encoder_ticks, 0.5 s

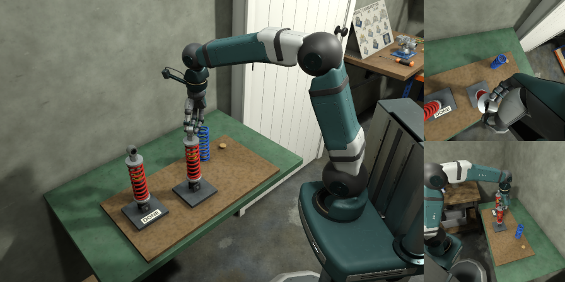R joints 39 15 94 71 81, 454 -278 299, 31 52 -80, -40 -69 -60, 35, tips 15 22 125, 22 71 125, 4 71 125. Torso joints 609. Base. Camera 477 624 928, -8 -79 -60, -99 12 -2
2497,2216,3117,2857,2970,35,15,22,125,22,71,125,4,71,125,609,0,0,2048

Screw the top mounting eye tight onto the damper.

2475,2291,3011,2890,2267,35,15,22,125,22,71,125,4,71,125,609,0,0,2048
